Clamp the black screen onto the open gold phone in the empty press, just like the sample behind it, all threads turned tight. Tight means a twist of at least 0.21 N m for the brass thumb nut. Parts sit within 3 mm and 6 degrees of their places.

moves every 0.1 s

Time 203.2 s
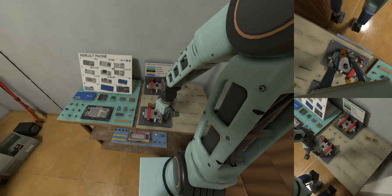C549 R525640330500600500414501448027e532501277 E500549

R499500500500560500500
R499500500500561500500
R500500500500560500500
R500500500500559500500
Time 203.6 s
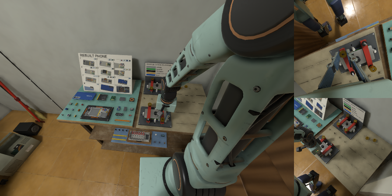C549 R525640330501600500406500534027e531501277 E500549

R500500500500560500500
R500500500500561500500
R500500500500561500500
R500500500500559500500
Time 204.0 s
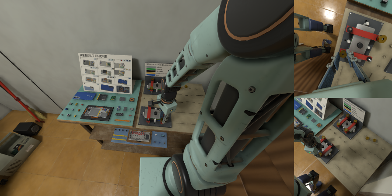C549 R525640330501600500457500590027e530501277 E500549

R500500500500560500500
R500500500500561500500
R500500500500559500500
R499500500500552500500
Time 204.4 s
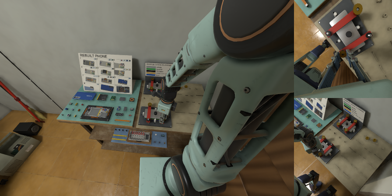C549 R525641330500600500544500590027e529501277 E500549

R499500500500541500500
R500500500500524500500
hold
hold
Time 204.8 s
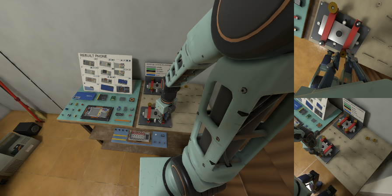C549 R525641330500600500581500558027e528501277 E500549

hold
R500500500500484500510
R500500500500466500508
R500500500500452500500
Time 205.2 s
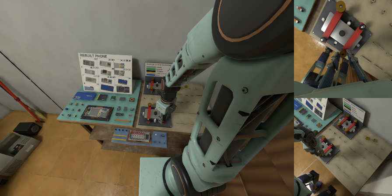C549 R525641330500600500565500576033e529501277 E500549

R499500500500445500500
R500500500500442500500
R500500500500440500500
R500500500500440500500
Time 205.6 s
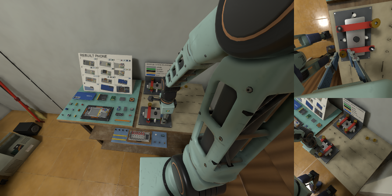C549 R525641330501600500486500599035e530501277 E500549

R500500500500440500500
R500500500500440500500
R500500500500441500500
R500500500500440500500
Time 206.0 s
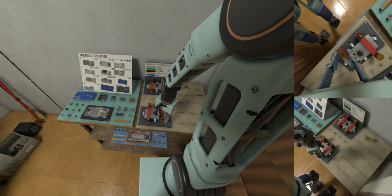C549 R525641330500600501414500551035e531501277 E500549

R500500500500441500500
R500500500500441500500
R500500500500440500500
R500500500500440500500
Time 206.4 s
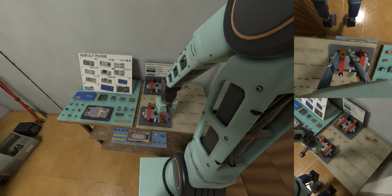C549 R525641330500600501407500465035e532501277 E500549

R500500500500441500500
R500500500500440500500
R500500500500440500500
R500500500500440499500
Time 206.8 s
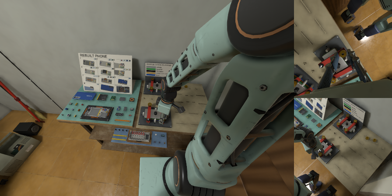C549 R525641330500600500458500409035e534501277 E500549

R500500500500440499500
R500500500500441500500
R500500500500440500500
R500500500500441500500
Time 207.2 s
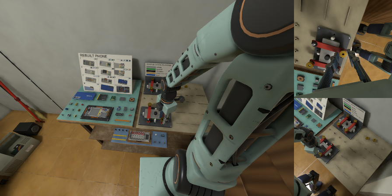C549 R525641330501600500554500416035e535501277 E500549

R500500500500441500500
R500500500500448500500
R500500500500462500486
R500500500500493500500
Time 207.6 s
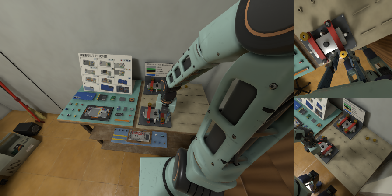C549 R525641330501600500597499475035e536501278 E500549

R500500500500524500500
R500500500500545500500
R499500500500556500500
R499500500500560500500
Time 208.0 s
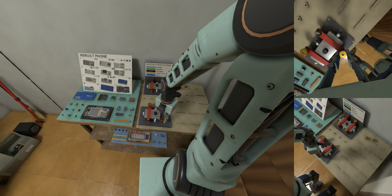C549 R525641330501600500569499427025e535501278 E500549

R499500500500560500500
R499500500500561500495
R499500500500560500500
R499500500500560500500
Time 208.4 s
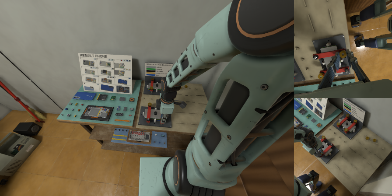C549 R525641330501600500487500401025e533501277 E500549

R499500500500561500500
R499500500500560500500
R499500500500559500500
R499500500500560500500
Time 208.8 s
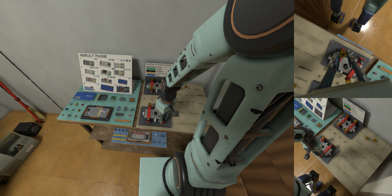C549 R525641330501600500421500439025e532501277 E500549

R499500500500560500500
R499500500500560500500
R499500500500560500500
R499500500500559500500
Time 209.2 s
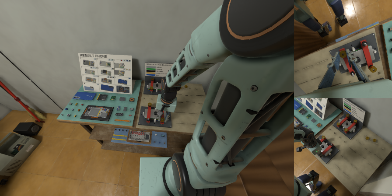C549 R525641330500600500403500523025e531501277 E500549

R499500500500561500500
R499500500500561500500
R499500500500560500500
R499500500500560500500
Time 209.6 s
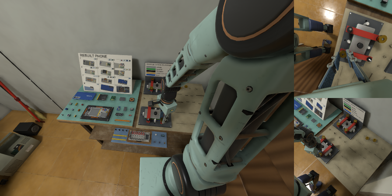C549 R525641330500600500468500595025e530501277 E500549

R500500500500561500500
R500500500500560500500
R500500500500559500500
R500500500500551500500
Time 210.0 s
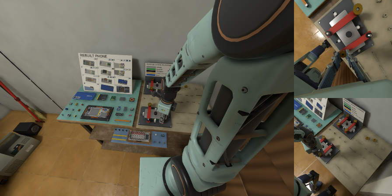C549 R525641330500600500553500585025e528501277 E500549

R500500500500541500500
R500500500500524500500
R500500500500509500500
hold
